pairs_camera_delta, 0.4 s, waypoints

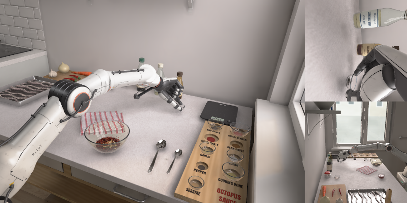R 141 18 1219, 67 70 24, 14 -44 89, 28, tips 21 32 177, 21 101 178, 9 61 105, -14 57 93, -31 56 84. Base. Camera 568, 5 -90 -44

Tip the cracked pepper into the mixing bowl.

position x=+1 y=-1 z=-1 grip=-17 thumb thumb_x=+1 thumb_y=+12 thumb_z=-2 index index_x=+1 index_y=-12 index_z=-2 middle middle_x=+0 middle_y=+0 middle_z=-6 ring ring_x=+0 ring_y=+0 ring_z=-4 little little_x=+1 little_y=+0 little_z=-4 | base forward=+0 left=+0 turn_left=+0.0
